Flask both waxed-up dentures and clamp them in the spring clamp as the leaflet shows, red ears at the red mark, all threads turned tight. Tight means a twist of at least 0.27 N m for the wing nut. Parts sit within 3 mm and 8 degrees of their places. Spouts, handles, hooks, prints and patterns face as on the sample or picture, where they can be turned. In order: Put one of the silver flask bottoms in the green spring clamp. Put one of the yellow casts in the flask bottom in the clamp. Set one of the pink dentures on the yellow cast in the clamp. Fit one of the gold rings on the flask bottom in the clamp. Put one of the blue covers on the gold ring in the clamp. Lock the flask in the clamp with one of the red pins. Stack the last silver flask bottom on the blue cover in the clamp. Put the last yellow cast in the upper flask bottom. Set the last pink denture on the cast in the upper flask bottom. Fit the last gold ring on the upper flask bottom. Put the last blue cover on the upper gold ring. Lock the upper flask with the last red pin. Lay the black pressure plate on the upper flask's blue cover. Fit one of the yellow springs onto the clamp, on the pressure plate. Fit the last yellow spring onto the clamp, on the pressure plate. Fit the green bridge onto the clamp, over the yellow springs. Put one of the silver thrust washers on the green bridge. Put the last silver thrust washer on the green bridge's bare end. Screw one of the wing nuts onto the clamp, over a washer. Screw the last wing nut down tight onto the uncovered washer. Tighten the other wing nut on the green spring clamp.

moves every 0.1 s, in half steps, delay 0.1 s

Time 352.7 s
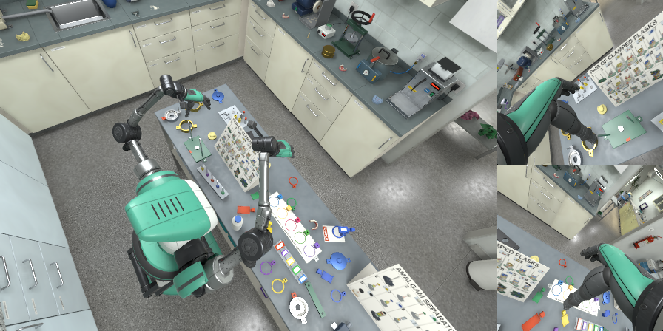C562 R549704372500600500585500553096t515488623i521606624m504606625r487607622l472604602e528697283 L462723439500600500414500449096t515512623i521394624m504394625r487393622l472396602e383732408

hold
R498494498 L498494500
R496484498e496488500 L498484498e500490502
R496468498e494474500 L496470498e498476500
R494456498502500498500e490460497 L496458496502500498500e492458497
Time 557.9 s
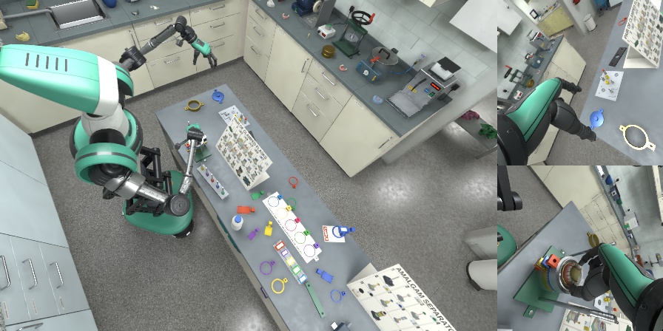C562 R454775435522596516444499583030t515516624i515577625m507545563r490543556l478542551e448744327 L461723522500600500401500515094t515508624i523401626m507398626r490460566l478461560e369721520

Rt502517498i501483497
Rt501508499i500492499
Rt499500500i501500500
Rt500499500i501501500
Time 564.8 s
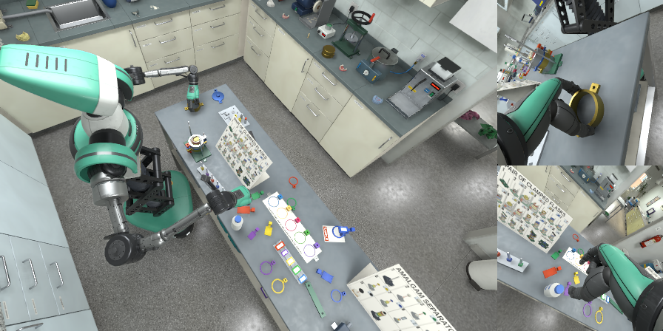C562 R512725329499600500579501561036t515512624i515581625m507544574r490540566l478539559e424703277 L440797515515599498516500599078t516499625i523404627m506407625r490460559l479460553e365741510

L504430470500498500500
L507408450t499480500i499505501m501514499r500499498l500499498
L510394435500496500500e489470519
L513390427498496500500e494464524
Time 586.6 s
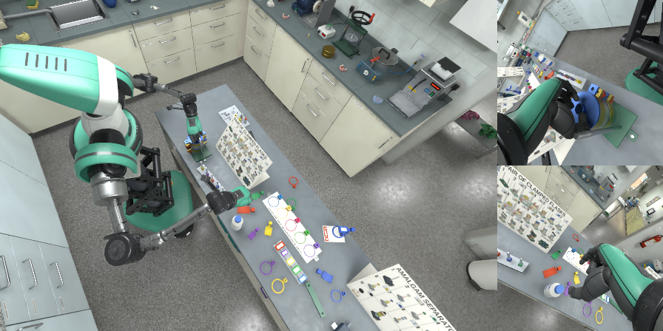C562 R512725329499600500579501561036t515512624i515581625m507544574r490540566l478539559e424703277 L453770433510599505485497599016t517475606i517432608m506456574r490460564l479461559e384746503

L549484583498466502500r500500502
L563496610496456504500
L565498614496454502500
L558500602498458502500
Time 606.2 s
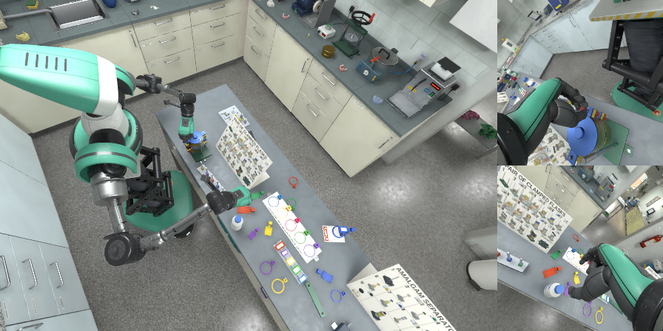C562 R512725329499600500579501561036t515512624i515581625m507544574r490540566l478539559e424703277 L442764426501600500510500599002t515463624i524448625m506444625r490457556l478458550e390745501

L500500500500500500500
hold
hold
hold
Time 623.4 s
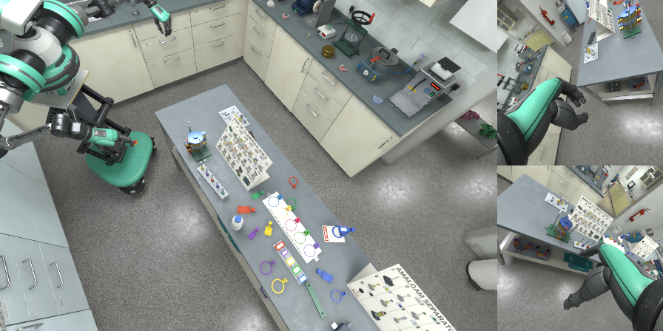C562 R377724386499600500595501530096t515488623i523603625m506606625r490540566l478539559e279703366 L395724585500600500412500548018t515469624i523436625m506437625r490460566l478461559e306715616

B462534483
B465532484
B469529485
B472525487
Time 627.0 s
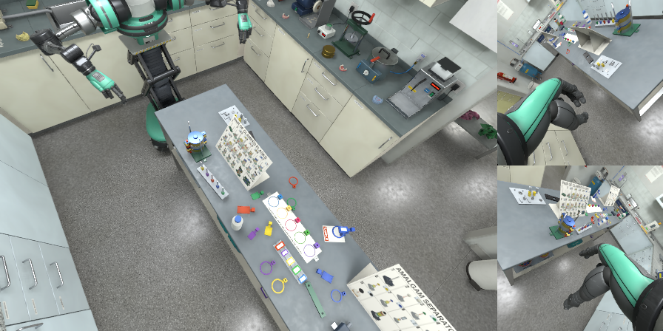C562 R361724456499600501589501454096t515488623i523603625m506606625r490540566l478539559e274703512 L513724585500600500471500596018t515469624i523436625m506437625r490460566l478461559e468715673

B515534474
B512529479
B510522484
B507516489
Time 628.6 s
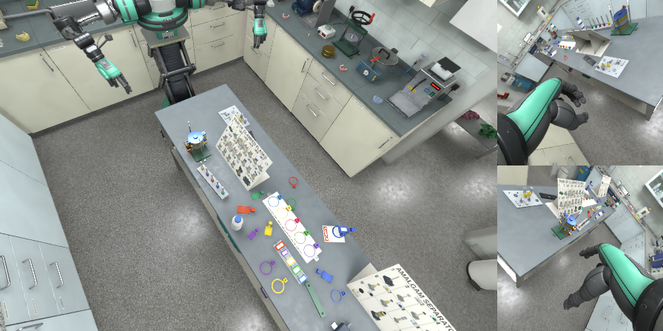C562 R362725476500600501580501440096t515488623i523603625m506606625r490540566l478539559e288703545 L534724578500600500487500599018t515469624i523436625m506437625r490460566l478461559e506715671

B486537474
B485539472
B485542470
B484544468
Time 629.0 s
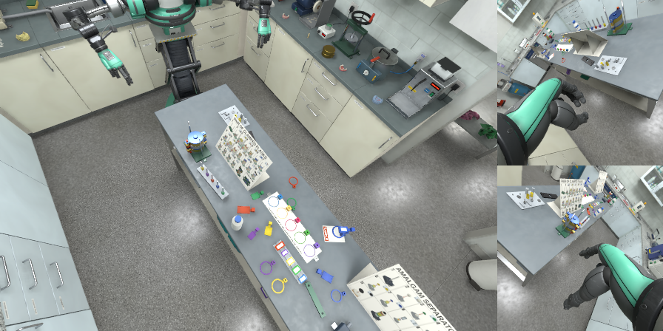C562 R361725491500600501575501434096t515488623i523603625m506606625r490540566l478539559e292703565 L540724580500600500495500600018t515469624i523436625m506437625r490460566l478461559e519715674

B483546467
B482548465
B482550464
B481551463
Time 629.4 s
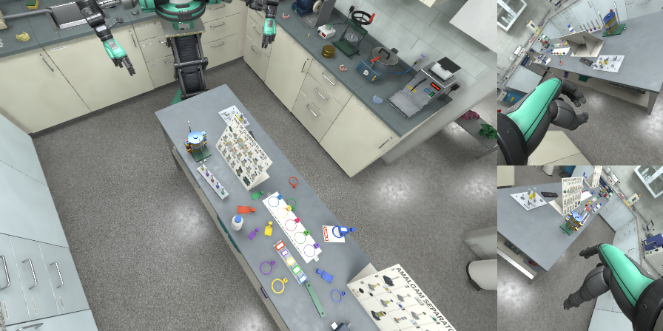C562 R361725510500600501569501427096t515488623i523603625m506606625r490540566l478539559e300703590 L548724581500600500505500600018t515469624i523436625m506437625r490460566l478461559e536715677

B481552463
B481553462
B481554461
B480554461
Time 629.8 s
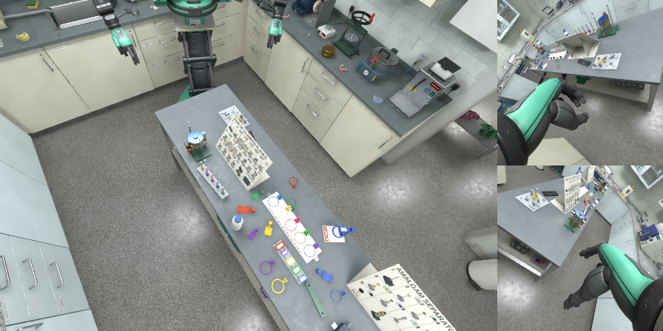C562 R364725532500600501560501420096t515488623i523603625m506606625r490540566l478539559e311703617 L557724581500600500516500599018t515469624i523436625m506437625r490460566l478461559e555715678

B480554462
B481553462
B481553462
B481552462
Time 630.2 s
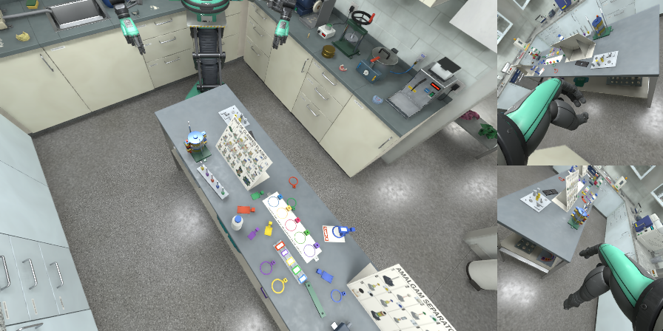C562 R369724553500600501551501414096t515488623i523603625m506606625r490540566l478539559e326703644 L566724581500600500527500596018t515469624i523436625m506437625r490460566l478461559e575715677

B481551463
B482550464
B482548465
B483546467
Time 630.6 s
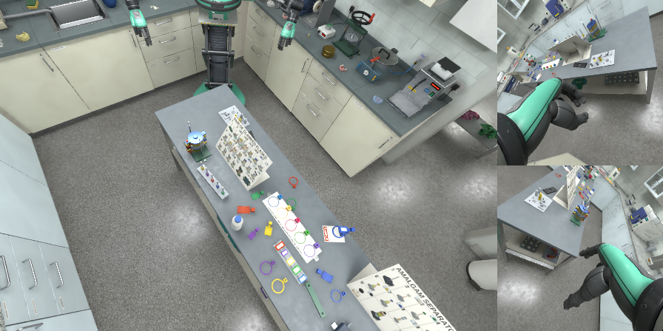C562 R375725573500600501542501409096t515488623i523603625m506606625r490540566l478539559e343703668 L575724579500600500537500593018t515469624i523436625m506437625r490460566l478461559e594715674

B484544468
B485542470
B485540471
B486537474
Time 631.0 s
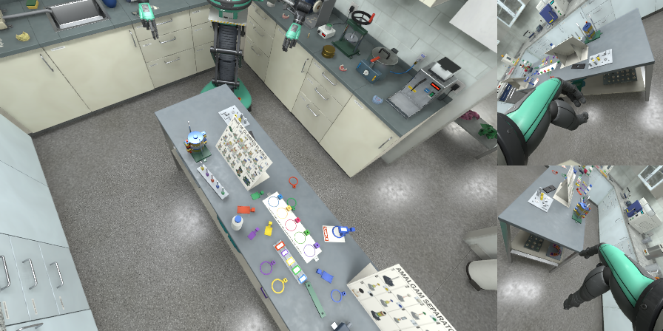C562 R383725589500600501533501406096t515488623i523603625m506606625r490540566l478539559e359703687 L582724577500600500545500589018t515469624i523436625m506437625r490460566l478461559e610715670

B487534476
B488530478
B489527480
B491524482
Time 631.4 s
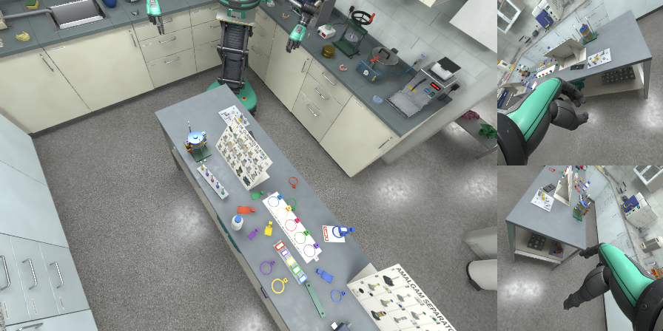C562 R390724602500600501526501403096t515488623i523603625m506606625r490540566l478539559e376703703 L588724575500600500552500586018t515469624i523436625m506437625r490460566l478461559e625715665

B492521485
B493518487
B494514490
B496510493
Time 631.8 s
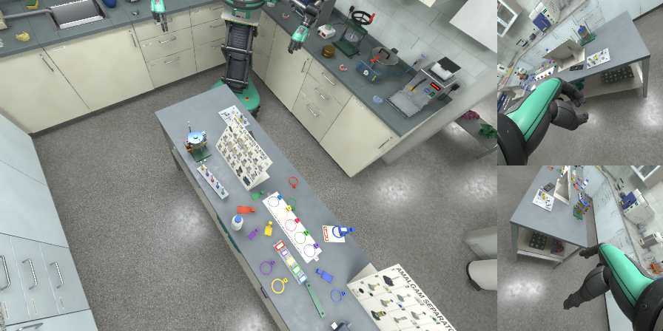C562 R394725607500600501523501403096t515488623i523603625m506606625r490540566l478539559e383703709 L591724574500600500555500584018t515469624i523436625m506437625r490460566l478461559e630715663

B498506496
hold
B501502499
B504505499
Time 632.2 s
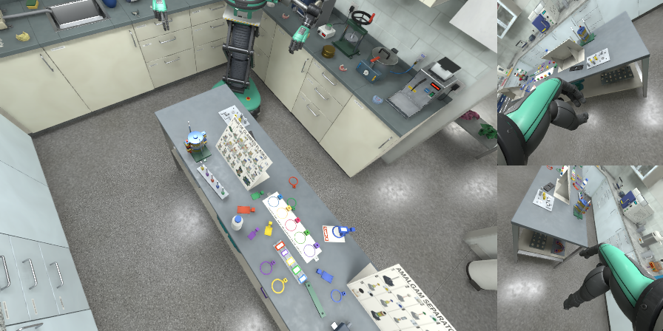C562 R395725609500600501522501402096t515488623i523603625m506606625r490540566l478539559e386703711 L592724574500600500555500583018t515469624i523436625m506437625r490460566l478461559e633715661

B508509499
B512513499
B515516499
B518520499
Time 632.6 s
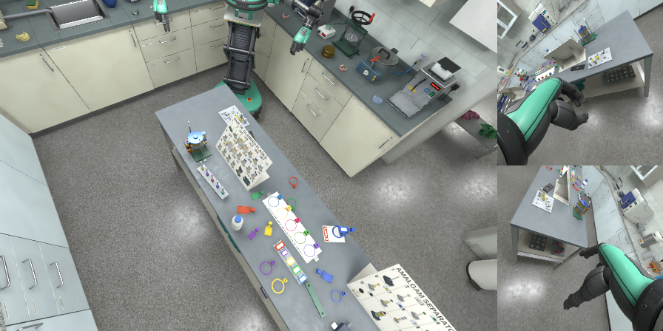C562 R399725605500600501521501402096t515488623i523603625m506606625r490540566l478539559e390703706 L595724568500600499556500583018t515469624i523436625m506437625r490460566l478461559e637715656

B521523498
B524526498
B527529498
B530532498
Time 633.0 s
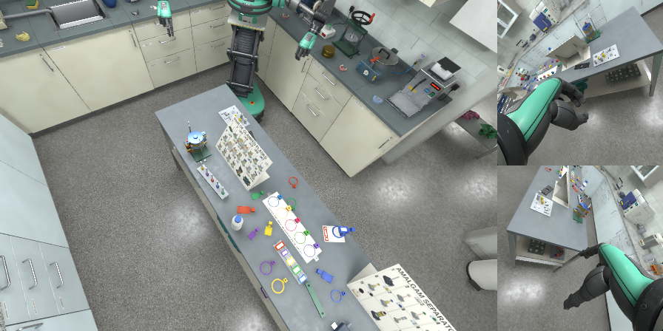C562 R405725595500600501521501402096t515488623i523603625m506606625r490540566l478539559e396703699 L601724558500600499556500583018t515469624i523436625m506437625r490460566l478461559e642715647

B532536497
B535538497
B537541497
B539543497
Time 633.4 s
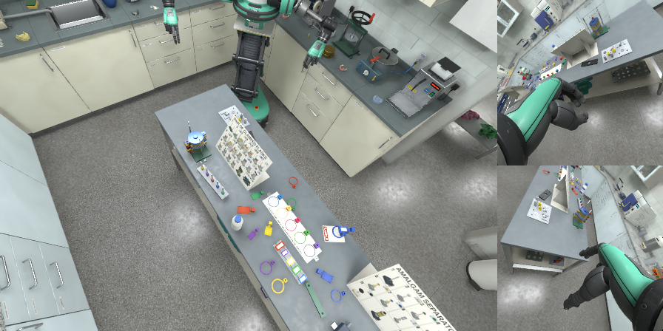C562 R417725580500600501520501402096t515488623i523603625m506606625r490540566l478539559e408703684 L613724541500600500557500582018t515469624i523436625m506437625r490460566l478461559e654715631

B541545496
B543546496
B545548496
B546550496
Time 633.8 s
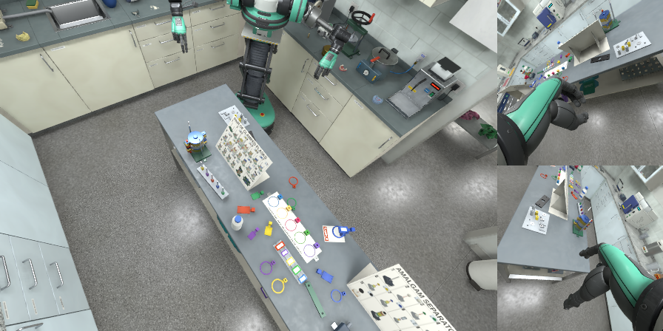C562 R433725558500600501519501402096t515488623i523603625m506606625r490540566l478539559e426703660 L628724517500600500558500582018t515469624i523436625m506437625r490460566l478461559e672715603

B547552496
B547552496
B548553496
B549553496
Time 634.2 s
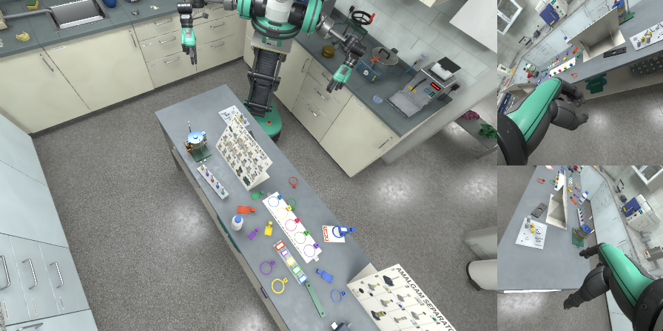C562 R449725535500600501518501402096t515488623i523603625m506606625r490540566l478539559e443703638 L644724492500600500559500581018t515469624i523436625m506437625r490460566l478461559e688715578

B549553496
B548553496
B548552496
B548552496
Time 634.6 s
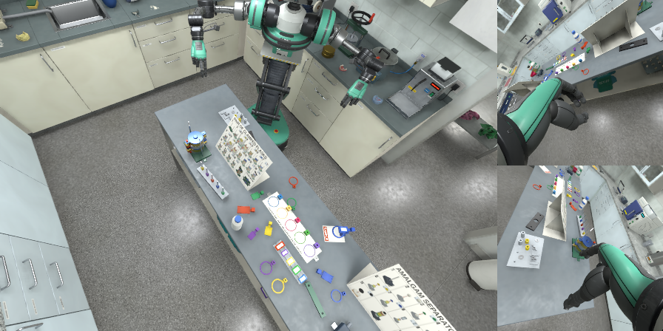C562 R463725515500600501517501401096t515488623i523603625m506606625r490540566l478539559e456703620 L657724470500600500559500580018t515469624i523436625m506437625r490460566l478461559e700715559

B547551496
B545550496
B544548496
B543547497
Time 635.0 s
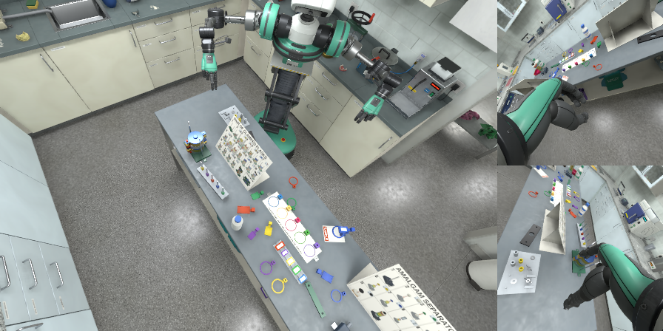C562 R478725493500600501516501401096t515488623i523603625m506606625r490540566l478539559e473703598 L672724445500600500560500580018t515469624i523436625m506437625r490460566l478461559e716715534

B541545497
B539543497
B537540496
B535538497
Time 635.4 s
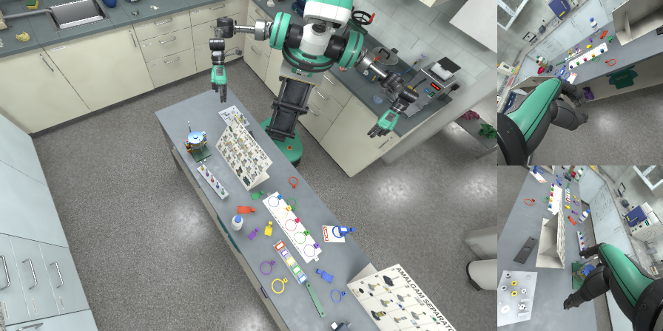C562 R492725471500600501514501401096t515488623i523603625m506606625r490540566l478539559e490703574 L686724422500600500561500579018t515469624i523436625m506437625r490460566l478461559e733715506

B532535497
B529532498
B527529498
B524526498
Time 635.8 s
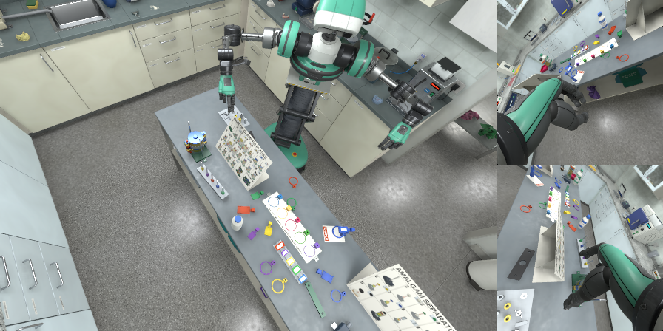C562 R502725456500600501514501401096t515488623i523603625m506606625r490540566l478539559e500703559 L695724406500600500562500579018t515469624i523436625m506437625r490460566l478461559e742715490

B521523498
B517519498
B514516499
B511512499
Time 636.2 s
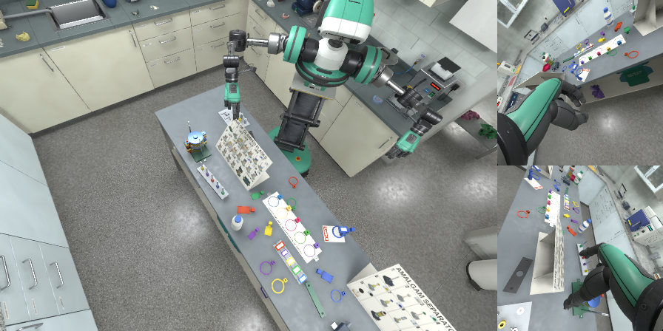C562 R507725447500600501513501401096t515488623i523603625m506606625r490540566l478539559e506703550 L700724396500600500562500578018t515469624i523436625m506437625r490460566l478461559e748715480

B508509500
B505505500
hold
hold
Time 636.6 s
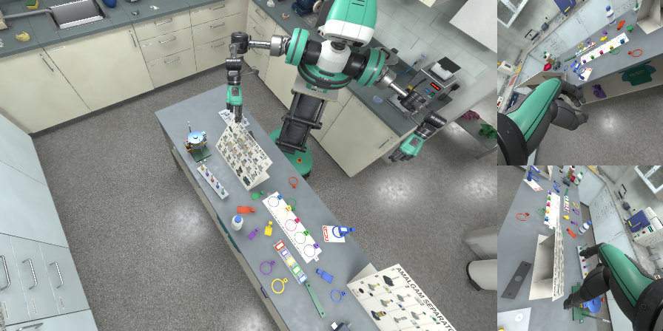C562 R509725445500600501513501401096t515488623i523603625m506606625r490540566l478539559e508703547 L702724393500600500562500578018t515469624i523436625m506437625r490460566l478461559e750715477

hold
hold
hold
hold
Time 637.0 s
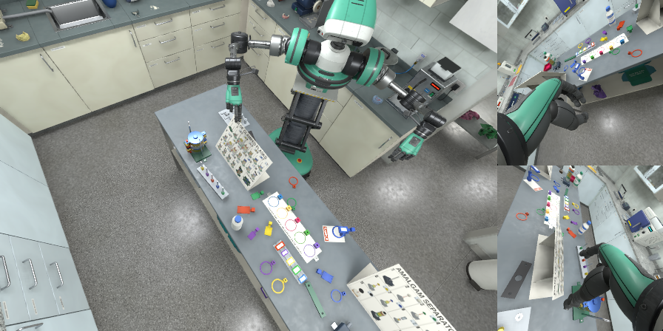C562 R509725445500600501513501401096t515488623i523603625m506606625r490540566l478539559e508703547 L701724393500600500562500578018t515469624i523436625m506437625r490460566l478461559e750715477

hold
hold
hold
hold
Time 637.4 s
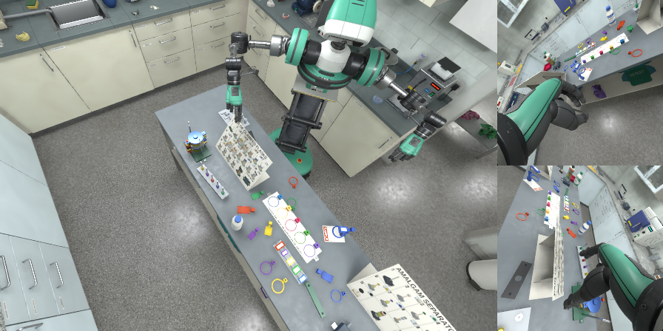C562 R509725445500600501513501401096t515488623i523603625m506606625r490540566l478539559e508703547 L702724393500600500562500578018t515469624i523436625m506437625r490460566l478461559e750715477

hold
hold
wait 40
R518506507500504500500t500505501i501500500m500499500
R537512516500510500500t500511501i501494500m500493500
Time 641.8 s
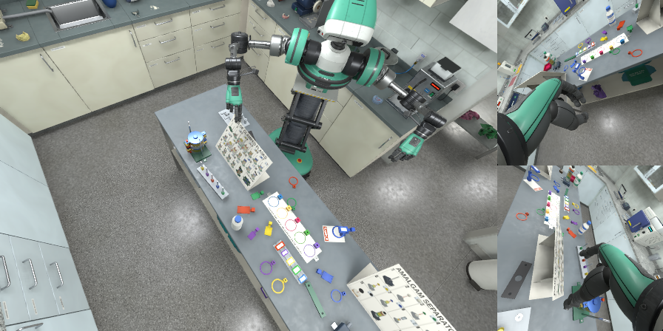C562 R510725445500600501512501401096t515489623i523603625m506606625r490540566l478539559e508702549 L702724393500600500562500578018t515469624i523436625m506437625r490460566l478461559e750715477

R566522528500516500500t500515501i500489500m500488500
R590530536500520500500t500513500i500490499m500488500
R605542543500528498500t500511500i500490499m500488500
R607554543500536498500i500495500m500489500
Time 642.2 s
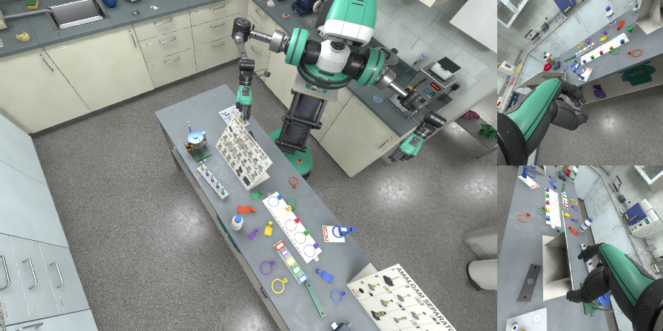C562 R527731452500600501497501400070t515506624i524590625m506592625r490540566l478539559e511687559 L702724393500600500562500578018t515469624i523436625m506437625r490460566l478461559e750715477

R594574536502550498500i500494500m500495500
R575590525502562498500t500502500i500498500m501500500
R544594509500568498500t500506500i500496500m500499500
R516592495498572500500t500501500i500499500m500497500
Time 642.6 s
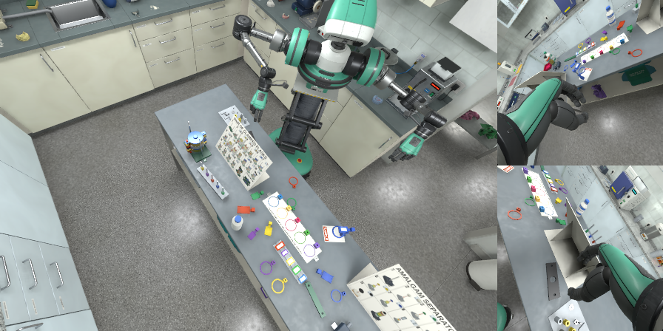C562 R542746458501600502464502407061t515510624i524585625m506587625r490540566l478539559e510688558 L702724393500600500562500578018t515469624i523436625m506437625r490460566l478461559e750715477

R503594490498574500500t500503500i500497500m500497500e509662428
R499598490500574500500t500497500i500500501
R493602488502570502500
R489610485502566502500i500501500
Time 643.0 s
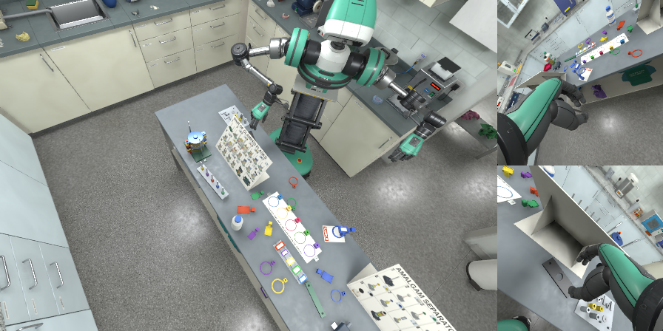C562 R542765456502600500423501437057t515511624i524583626m506584625r490540566l478539559e511719544 L701724393500600500562500578018t515469624i523436625m506437625r490460566l478461559e750715477

R481606483502550502500
R475596482500532500500
R477578486500518500500
R484564493
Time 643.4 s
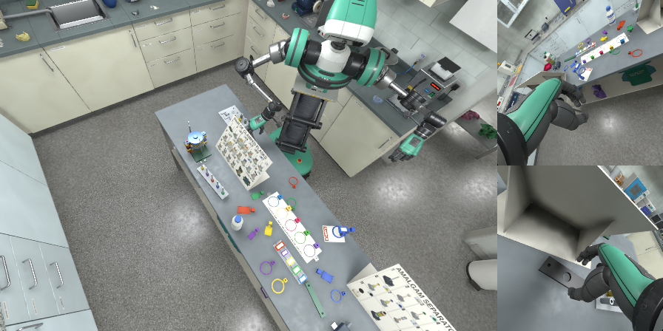C562 R538788453502600500406501465059t515510624i524584625m506584625r490540566l478539559e519737537 L702724393500600500562500578018t515469624i523436625m506437625r490460566l478461559e750715477

R492544497500504502500
R498528500
R500514500
hold
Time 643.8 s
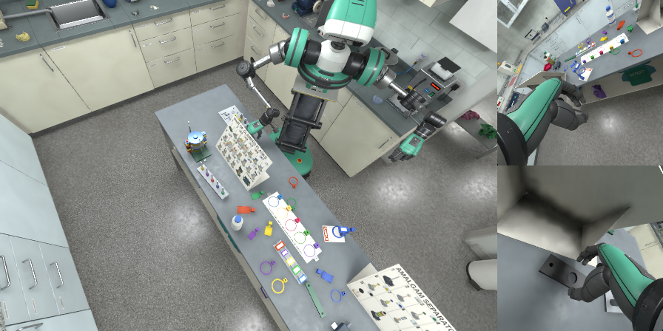C562 R538794452501600500406501467059t515510624i524584625m506584625r490540566l478539559e521739537 L702724393500600500562500578018t515469624i523436625m506437625r490460566l478461559e750715477

hold
hold
R502514506
R503528510e500502504
R503534508e502504502
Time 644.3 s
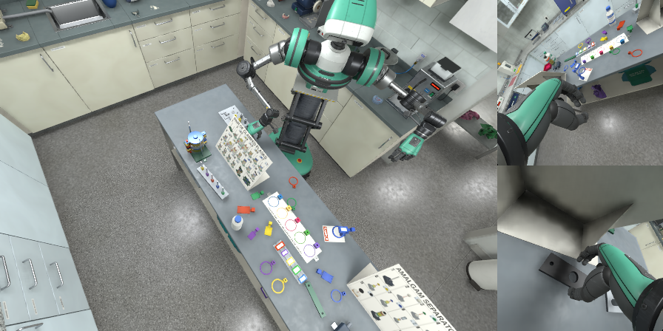C562 R538797453501600500406501467059t515510624i524584625m506584625r490540566l478539559e521740537 L702724393500600500562500578018t515469624i523436625m506437625r490460566l478461559e750715477

R500528502
R500516500
hold
hold
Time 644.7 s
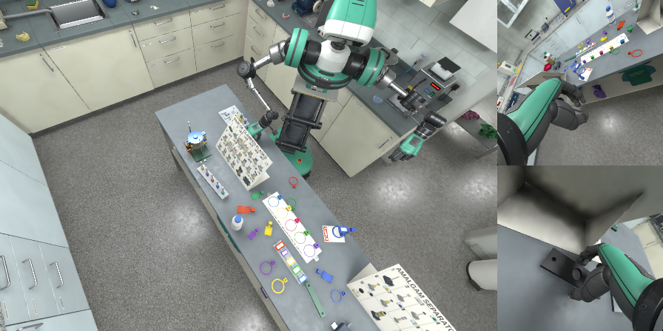C562 R538801453500600500406500467059t515510624i524584625m506584625r490540566l478539559e521741537 L702724393500600500562500578018t515469624i523436625m506437625r490460566l478461559e750715477

hold
Rt500503500i500497500m500498501
Rt500505500i500495500m500495500
hold
Rt500505500i500495500m500495500
Ri500495500m500496500
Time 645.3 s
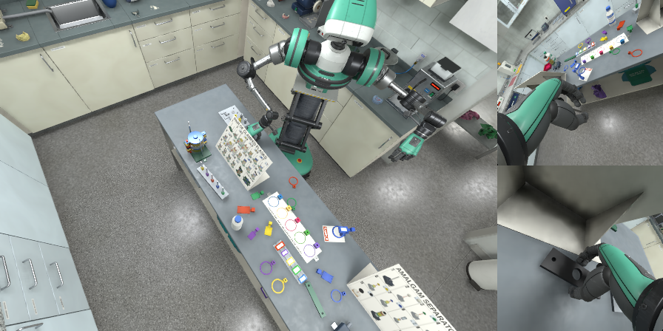C562 R538801453500600500406500467053t515512624i524580625m506580625r490540566l478539559e522741537 L702724393500600500562500578018t515469624i523436625m506437625r490460566l478461559e750715477

Rt500504500m500496500
R500504502502500500500t500504500i500495500m500496500
Rt500504500i500495500m500496500
Rt500499500i500495500m500501500
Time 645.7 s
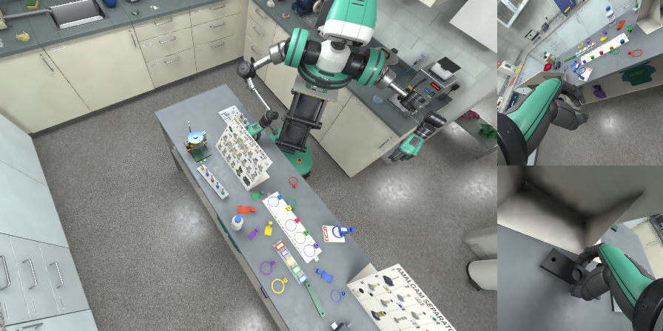C562 R538801453500600500406500467045t515515624i524576625m506576625r490540566l478539559e522741537 L702724393500600500562500578018t515469624i523436625m506437625r490460566l478461559e750715477

Rt500501500i500499500m500500501
Rt500510499i499496499m500496499r500500499l500500499
Rt501520497i499491499m500491498r500500497l501500497
Rt502526494i499488497m500488496
Rr500500497l501501497
Rt502525494i499486497m499487496r500500497l501500498
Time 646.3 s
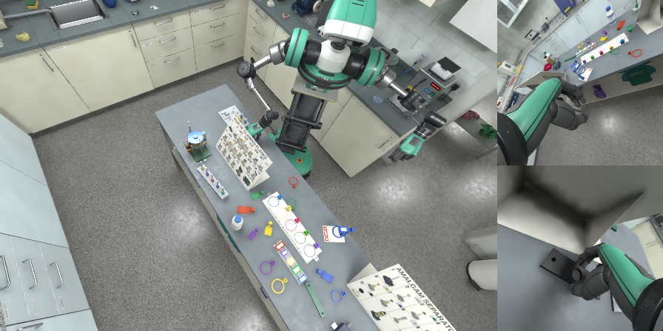C562 R538801453500600500406500467042t515518624i524575625m507575625r490540563l479539557e522741537 L702724393500600500562500578018t515469624i523436625m506437625r490460566l478461559e750715477

R500504500l500500498
Rr500500497l500500498
R500502500
R500492500m500488497r500501497l500501498
R502476500
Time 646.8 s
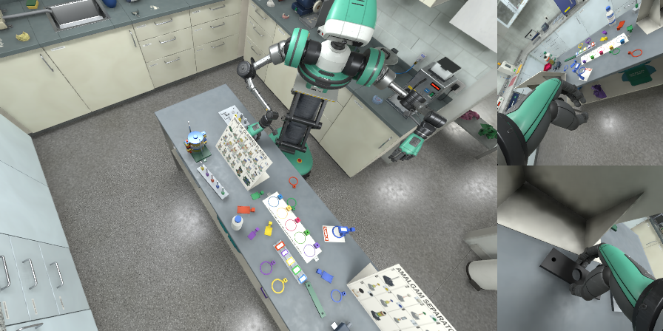C562 R538801453500600500406501467041t515518624i524574625m506574625r490540559l479540554e522741537 L702724393500600500562500578018t515469624i523436625m506437625r490460566l478461559e750715477

R502454502
R502436504r499501499l500501498
R505418508
R507402510
